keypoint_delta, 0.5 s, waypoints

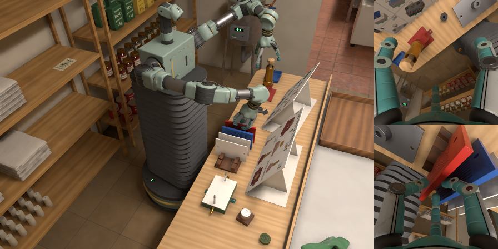R 226 1150 1267, -32 94 14, -41 0 -91, 29, tips 0 -24 146, 18 10 147, -20 12 146. L 390 960 1604, 0 100 0, -59 0 -81, 142, tips 0 82 147, 71 -41 147, -71 -41 147. Base. Camera 1278, -4 67 74, 100 5 0

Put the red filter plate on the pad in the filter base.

R500508500493501486507501516t500508500i491495500m507496500 L500500500500500500500500500 B500500500
